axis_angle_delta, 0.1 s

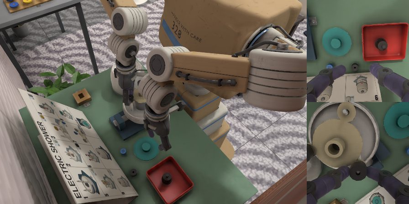R 343 -4 156, 0 -1 -100, 69 73 -1, 21, tips 0 -19 145, 0 18 146. L 371 202 186, 0 0 -100, 1 100 0, 33, tips 0 25 146, 0 -25 146. Base. Camera 565 477 831, -33 -49 -80, -83 56 0

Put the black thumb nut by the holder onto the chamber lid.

right position: 0.0 0.1 0.2; rotation: 0.00 0.01 1.00 12.0; gripper: 2.6; thumb: 0.0 -0.2 0.0; index: 0.0 0.3 0.0
left position: 0.0 0.0 0.0; gripper: 3.3; thumb: 0.0 0.0 0.0; index: 0.0 0.0 0.0
